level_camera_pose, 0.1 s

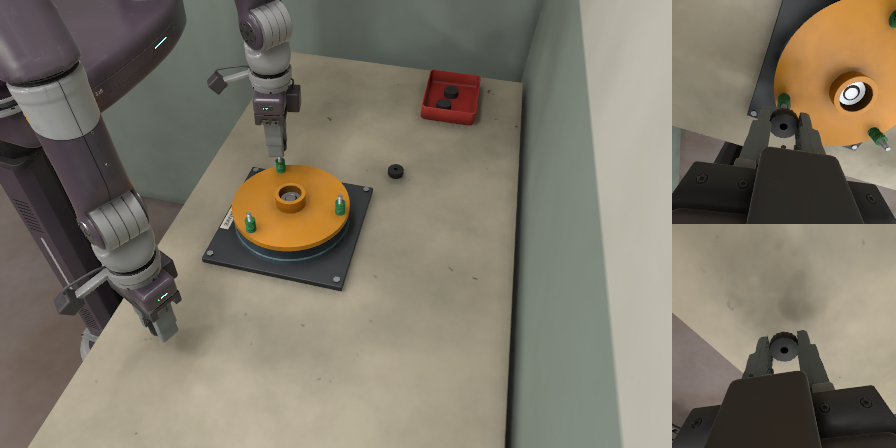R -260 680 444, 0 100 0, 78 0 -63, 31. L -106 614 780, 0 100 0, -6 0 -100, 30. Base. Camera 737, 0 73 69, 100 0 0
R435670361500600500578500437031 L473654445500600500494500400030 B500500500

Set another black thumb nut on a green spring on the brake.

R440660369500600500587500451000 L473653445500600500494500400020
